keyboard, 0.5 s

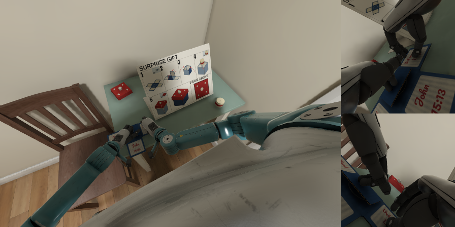R -133 604 311, -32 86 39, -54 -51 67, 12, tips 15 34 124, 21 61 125, 4 61 125. L -216 623 238, -1 98 18, -10 18 -98, 0, tips 64 -96 80, 23 -81 105, 5 -84 111. Base. Camera 627, 0 84 55, 100 0 0

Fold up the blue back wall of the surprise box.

R> z20 thumb 0 0 -1 L> a1 r25 w4
